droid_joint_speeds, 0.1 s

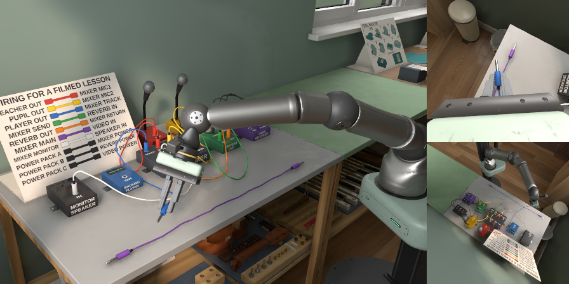R joints -16 61 -41 44 61 64 104, 830 96 102, 41 32 -85, 80 -57 17, 13. Torso joints 330. Base. Camera 994 938 687, -28 -86 -43, -95 30 3

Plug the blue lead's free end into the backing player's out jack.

[0.10, 0.04, -0.18, -0.62, -0.38, 0.43, -0.10, 1.00, 0.001, 0.000, 0.000, 0.00]
